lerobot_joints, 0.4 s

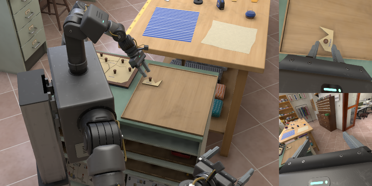R joints -9 56 64 136 -67 9 -86, 423 -439 1248, 88 46 -14, 47 -88 1, 110. L joints 76 81 -112 91 -23 15 -117, 475 533 869, 44 -37 -82, -65 -76 0, 42. Torso joints 788. Base. Camera -38 -1000 2087, 22 73 -65, 96 -30 0
{"right_j1.pos": -9.1, "right_j2.pos": 56.3, "right_j3.pos": 63.7, "right_j4.pos": 136.0, "right_j5.pos": -67.0, "right_j6.pos": 8.6, "right_j7.pos": -86.1, "right_grip.pos": 100, "left_j1.pos": 76.5, "left_j2.pos": 80.8, "left_j3.pos": -112.3, "left_j4.pos": 91.1, "left_j5.pos": -23.3, "left_j6.pos": 14.6, "left_j7.pos": -117.1, "left_grip.pos": 38, "t1.pos": 788.0, "forward.pos": 0.0, "left.pos": 0.0, "turn_left.pos": 0.0}

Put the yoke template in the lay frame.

{"right_j1.pos": -9.0, "right_j2.pos": 56.3, "right_j3.pos": 63.6, "right_j4.pos": 136.0, "right_j5.pos": -67.0, "right_j6.pos": 8.6, "right_j7.pos": -86.1, "right_grip.pos": 100, "left_j1.pos": 75.4, "left_j2.pos": 79.6, "left_j3.pos": -112.4, "left_j4.pos": 90.4, "left_j5.pos": -21.9, "left_j6.pos": 14.3, "left_j7.pos": -116.6, "left_grip.pos": 38, "t1.pos": 788.0, "forward.pos": 0.0, "left.pos": 0.1, "turn_left.pos": 0.0}
